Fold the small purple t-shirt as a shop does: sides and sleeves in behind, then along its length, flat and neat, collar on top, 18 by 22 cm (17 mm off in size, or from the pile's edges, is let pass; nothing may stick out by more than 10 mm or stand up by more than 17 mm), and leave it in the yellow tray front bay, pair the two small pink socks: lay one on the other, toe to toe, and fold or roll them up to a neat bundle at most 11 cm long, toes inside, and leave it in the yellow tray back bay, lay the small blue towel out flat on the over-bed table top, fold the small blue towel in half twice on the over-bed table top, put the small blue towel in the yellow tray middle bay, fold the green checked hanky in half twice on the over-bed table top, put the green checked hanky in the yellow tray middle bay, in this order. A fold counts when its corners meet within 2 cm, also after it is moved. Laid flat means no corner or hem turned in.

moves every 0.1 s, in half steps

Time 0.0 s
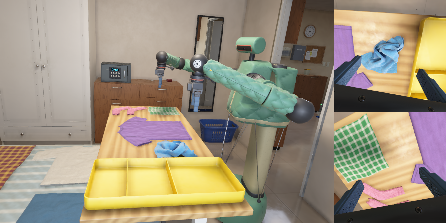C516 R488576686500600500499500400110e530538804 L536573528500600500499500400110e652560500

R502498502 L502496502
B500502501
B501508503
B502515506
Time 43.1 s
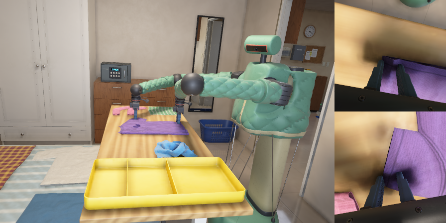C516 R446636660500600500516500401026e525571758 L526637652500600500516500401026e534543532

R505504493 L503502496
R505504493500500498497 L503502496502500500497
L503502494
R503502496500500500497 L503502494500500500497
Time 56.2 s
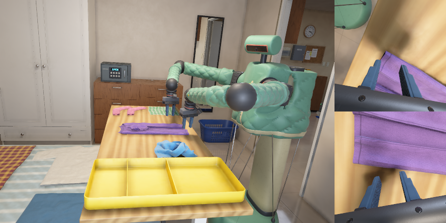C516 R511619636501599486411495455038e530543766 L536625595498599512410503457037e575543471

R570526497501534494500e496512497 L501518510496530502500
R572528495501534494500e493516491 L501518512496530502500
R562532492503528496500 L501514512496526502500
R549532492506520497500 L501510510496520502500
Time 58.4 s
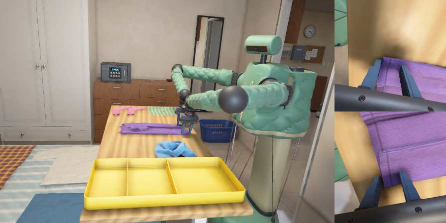C516 R530636633495599489401493484038e526550761 L536636598492599508401493485037e569547476

R502506500 L502506500
R502504500 L502506500
hold
hold
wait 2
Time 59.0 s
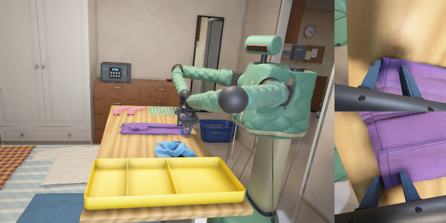C516 R530636633495599489401493484038e526551761 L536636598492599508401493485037e569547476

R500502500500500500497 L500504500500500500497
Re498500498 L498504500
R498502500 L498504500500500500497
R496502500500500500497 L498504498500500500497
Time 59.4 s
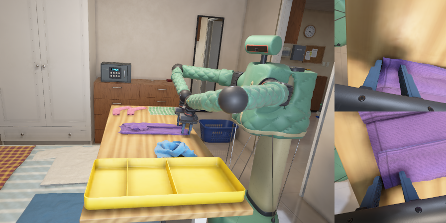C516 R530636633495599489401493484035e526550760 L536636598492599508401493485034e569547476

L498504498
R498502500500500500497 L498504500500500502497e496498502
L498504500e495502507
R500502500500500500497 L498504498500498500497
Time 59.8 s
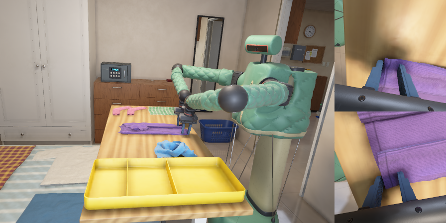C516 R529636633494599489402493484030e526550760 L535636597492599508401493485030e569546476

R498502498 L498504498
R498502498500500500497 L498504498500500500497
R498502500 L498502498
R500502500500500498497 L498502500500500500497
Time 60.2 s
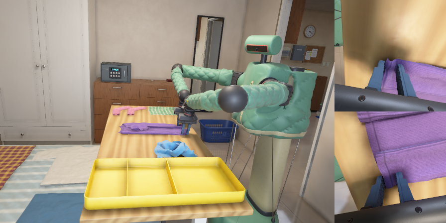C516 R528636633494599489402492484024e526550760 L534636597492599507401493485024e569547476

R498502500 L498502500
R498502500500500500497 L498502498500500500497
hold
R500502500500500500497 L500502500500500500497
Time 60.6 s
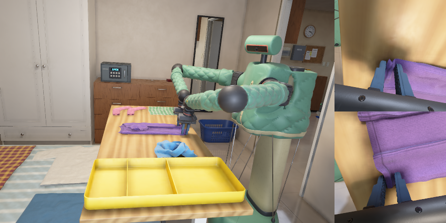C516 R528636633494599489402492484019e526550760 L533636597491599507401493485018e569547476

R498502500 L498502498
R498502500500500498497 L498504498500500498497
R498502500
R498502500500500500497 L498502500500500500497
